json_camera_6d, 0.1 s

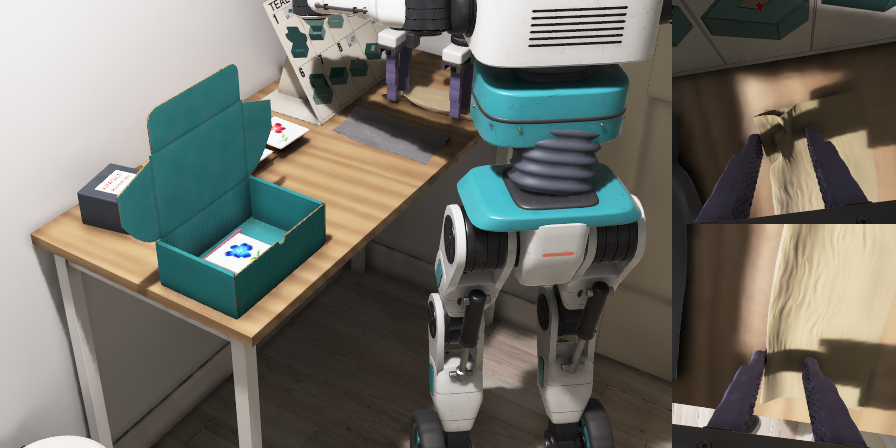R 287 -269 2285, 0 83 56, 54 -48 69, 40. L 148 -319 2359, 0 82 57, 54 -48 69, 46. Base. Camera 1106, 0 -82 -57
{"right": {"position": [0.287, -0.269, 2.285], "rotation": [-0.840, -0.303, 0.450, 0.542, -0.477, 0.692], "gripper": 0.040}, "left": {"position": [0.148, -0.319, 2.359], "rotation": [-0.840, -0.308, 0.446, 0.542, -0.481, 0.689], "gripper": 0.046}, "base": [0.000, 0.000, 0.000]}

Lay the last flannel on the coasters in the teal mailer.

{"right": {"position": [0.285, -0.275, 2.277], "rotation": [-0.840, -0.303, 0.450, 0.542, -0.477, 0.692], "gripper": 0.064}, "left": {"position": [0.147, -0.326, 2.351], "rotation": [-0.840, -0.308, 0.447, 0.542, -0.481, 0.689], "gripper": 0.064}, "base": [0.000, 0.000, 0.000]}
